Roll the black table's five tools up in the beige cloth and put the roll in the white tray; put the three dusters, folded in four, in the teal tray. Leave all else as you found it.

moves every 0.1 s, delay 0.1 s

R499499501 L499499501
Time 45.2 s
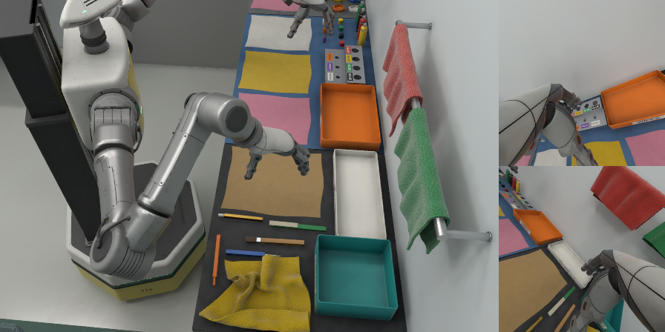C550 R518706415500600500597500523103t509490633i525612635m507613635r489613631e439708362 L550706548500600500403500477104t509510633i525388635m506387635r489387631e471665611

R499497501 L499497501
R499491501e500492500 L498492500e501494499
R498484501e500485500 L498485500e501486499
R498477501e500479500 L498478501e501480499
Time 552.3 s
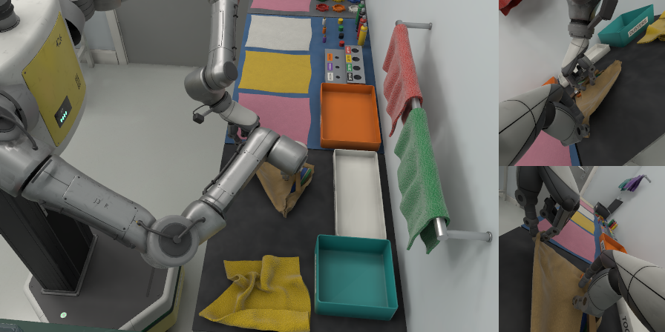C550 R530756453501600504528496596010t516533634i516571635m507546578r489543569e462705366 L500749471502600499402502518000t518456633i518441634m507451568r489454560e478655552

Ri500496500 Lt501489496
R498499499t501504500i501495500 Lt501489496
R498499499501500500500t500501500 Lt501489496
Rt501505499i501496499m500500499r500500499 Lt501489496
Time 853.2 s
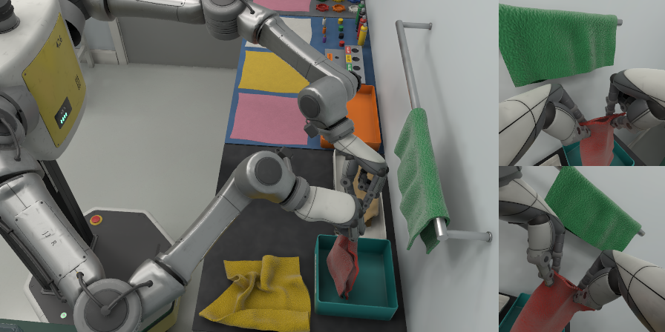C550 R554697367541591495586460468000t517540635i518556636m507549568r489547560e446685322 L560697382493585448407514534000t516462635i518444636m507451568r489453560e488650488

Rt503525490 Lt502479493
Rt503525491 Lt502479493
R498499500t503525491 L498498504t502479492 B501500500
R496499502t503526491 L497498505t502479492 B503499500
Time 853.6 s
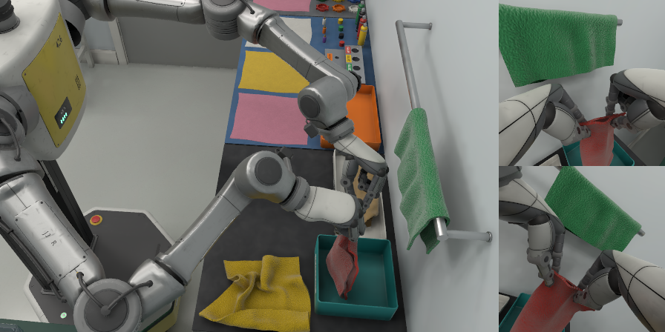C550 R554697367541591495586460468000t517539635i518556636m507549568r489547560e446685322 L560698382493585448407514534000t516462635i518444636m507451568r489453560e489649488

R494499503t503526490 L495498507t502479492 B504497500
R493500504t503525490 L493499508t502479493 B506496500
R491500504t503525490e499499499 L491498508t502479493 B508495500
R489499506t503525490 L490497509t502479493 B510495500
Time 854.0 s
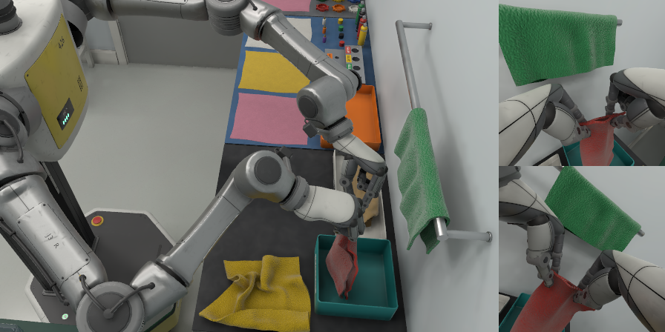C550 R554697367541591495586459468000t517539635i518556636m507549568r489547560e447685320 L560697382494585448407514534000t516462635i518444636m507451568r489453560e492647490

R488499507t503525491 L489498510t502479492 B511494500
R487500508t503525491 L487498512t502479492 B513493500
R485500508t503525491 L486498512t502479492 B514493500
R485500508t503526490 L486498511t502479493 B514493500
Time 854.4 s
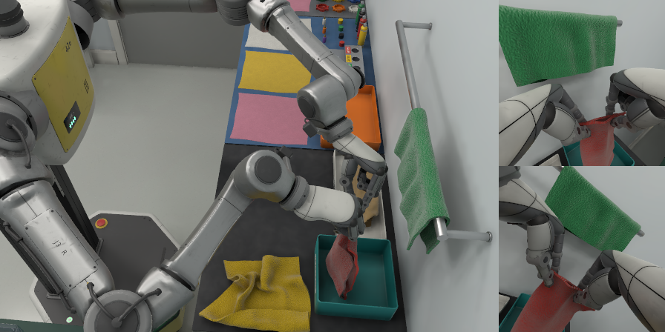C550 R554697368541591495586459468000t517539635i518556636m507549568r489547560e451686316 L560697383494585447407514534000t516462635i518444636m507451568r489453560e497641492

R485499508t503525490 L485498512t502479493 B514492500
R485499509t503525490 L485498513t502479493 B514492500
R485500508t503525491 L485498512t502479492 B513492500
R486500508t503526491 L486498511t502479492 B513493500
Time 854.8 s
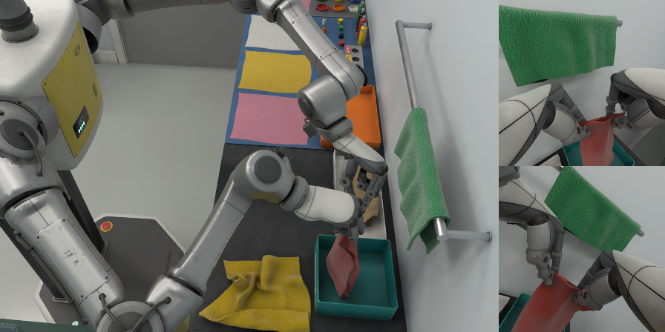C550 R554697367541591495586459468000t517539635i518556636m507549568r489547560e456688313 L560698383494585447407514534000t516462635i518444636m507451568r489453560e502634493

R486499508t503526491 L487498511t502479492 B512493500
R488499507t503525490e501499500 L488499511t502479493 B511494500
R489500506t503525490 L489499509t502479493 B510495500
R490499504t503525490 L490497508t502479493 B509496500
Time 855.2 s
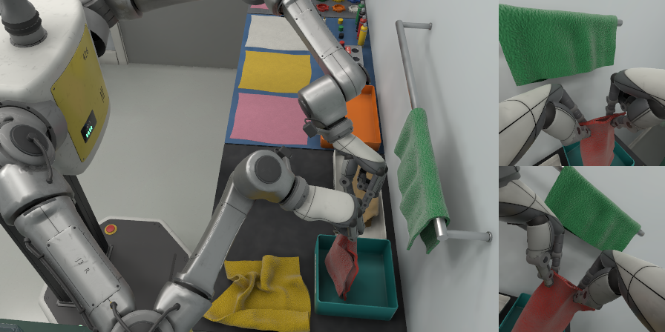C550 R554697368541591495586459468000t517540635i518556636m507549568r489547560e461688310 L560697383494585447407514534000t516462635i518444636m507451568r489453560e506629492

R492500504t503525490 L492498507t502479492 B506496500
R494500503t503525490 L494498506t502479492 B504497500
Rt503525491 Lt502479492 B503498500
Rt503525491 Lt502479493
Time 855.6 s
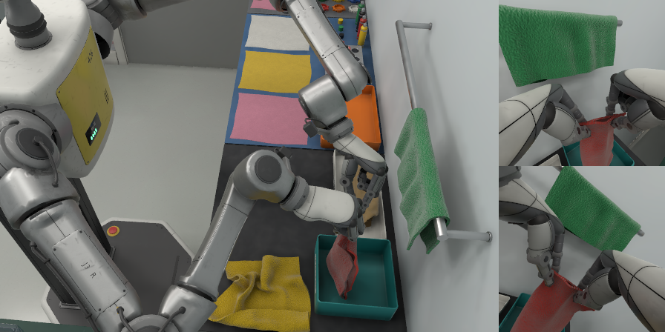C550 R554697367541591495586459468000t517539635i518556636m507549568r489547560e462689308 L560697382494585448407514534000t516462635i518444636m507451568r489453560e507627492

R499500500t503525491 Lt502479493
Rt503526490 Lt502479493
Rt503526490 Lt502479492
Rt503525490 Lt502479492
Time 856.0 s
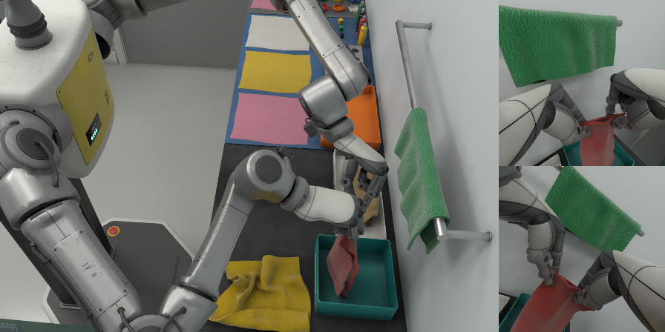C550 R554697367541591495586460468000t517539635i518556636m507549568r489547560e463689308 L560697383494585448407514534000t516462635i518444636m507451568r489453560e507627492

Rt503525491 Lt502479492
Rt503525491 Lt502479493
Rt503525491 Lt502479493
Rt503526490 Lt502479493
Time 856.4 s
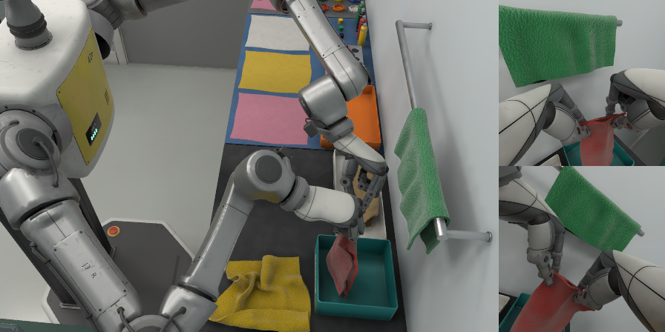C550 R554697367541591495586460468000t517539635i518556636m507549568r489547560e463689308 L560697382493585448407514534000t516462635i518444636m507451568r489453560e507627492

Rt503525490 Lt502479492
R499499501500500500500t503525490 L498499501t502479492
Rt503525491 Lt502479492
Rt503526491 Lt502479493
Rt503526491 Lt502479493
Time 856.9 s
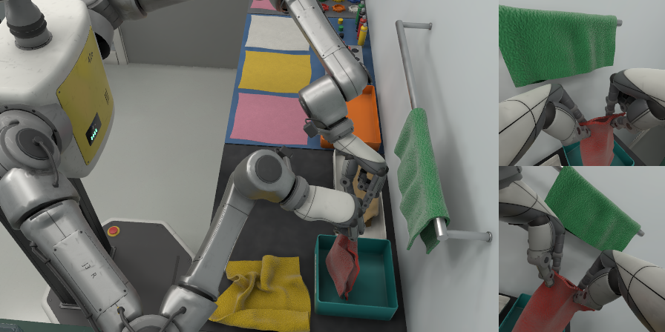C550 R554697367541591495586460468000t517539635i518556636m507549568r489547560e463689309 L560697382494585448407514534000t516462635i518444636m507451568r489453560e507627492

Rt503525490 Lt502479493
Rt503525490 Lt502479492
Rt503525490 Lt502479492
Rt503525490 Lt502479492
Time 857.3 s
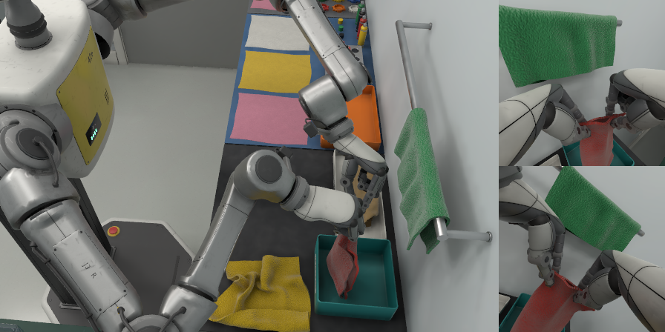C550 R554697367541591495586460468000t517540635i518556636m507549568r489547560e463689309 L560697382494585448407514534000t516462635i518444636m507451568r489453560e507627492

Rt503525490 Lt502479493
Rt503525491 Lt502479493
Rt503526491 Lt502479493
Rt503526491 Lt502479492
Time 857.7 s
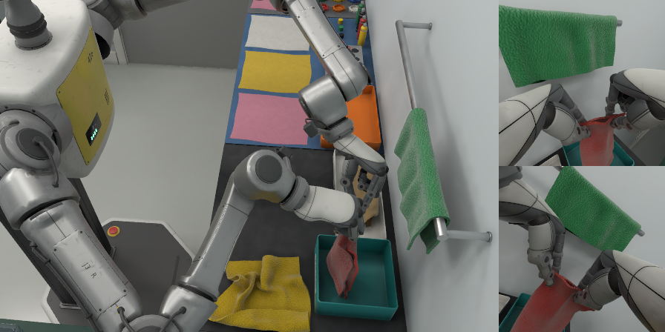C550 R554697367541591495586460468000t517540636i518556636m507549568r489547560e463689309 L560697382494585448407514534000t516462635i518444636m507451568r489453560e507627492

Rt503525490 Lt502479492
R498499501500501500500t503525490 Lt502479492
R498499501500502500500t503525490 L499500502500501500500t502479493
R498500502499505501500t503525490 L500501501500503501500t502479493
R498501503499508502500t503525490 L500501501501505502500t502479493
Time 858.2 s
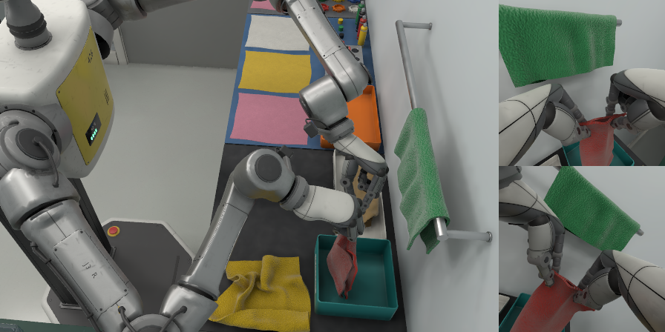C550 R553697367540591494585460465000t517539635i518556636m507549568r489547560e464690310 L560698382492585448408513536000t516462635i518444636m507451568r489453560e508629493

R498502504500509503500t503525491 L502502502501506502500t502479492
R497502503500510503500t503526491 L502502501500507502500t502479492
R497502503499511503500t503526491 L501502500500507502500t502479492
R497502502499510502500t503526490 L501502500500506502500t502479493
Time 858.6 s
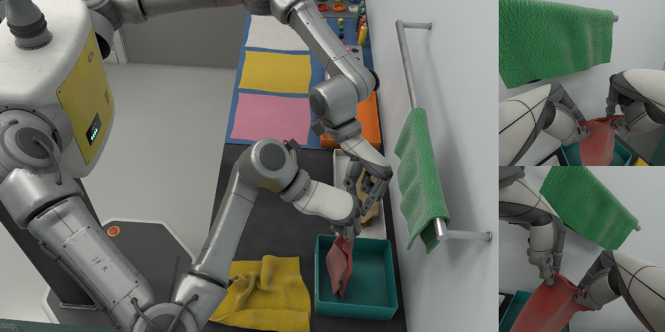C550 R553699368535593488581464453000t517540636i518556636m507549568r489547560e469691316 L561699382484586451411509544000t516462635i518444636m507451568r489453560e510641495

R497503502499509502500t503525490 L502502501500506501500t502479493
R498504502499508502500t503525490 L502503501500505501500t502479493
R501506501500506502500t503525490 L503505501500504501500t502479492
R502508500500504501500t503526490e504500505 L504507500t502479492
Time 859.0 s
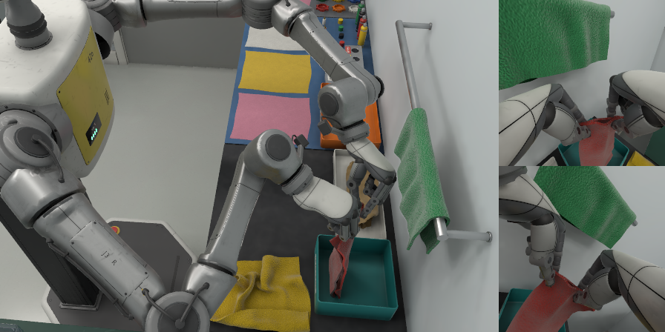C550 R552700369532594484576465445000t517539635i518556636m507549568r489547560e472693320 L562701382480586453414507550000t516462635i518444636m507451568r489453560e510647495

R503509499t503526491 L504509500t502479492
R503509499t503526491 L504509500t502479493
R503509499t503526490 L504508500t502479493
R503508499t503525490 L504507500t502479493
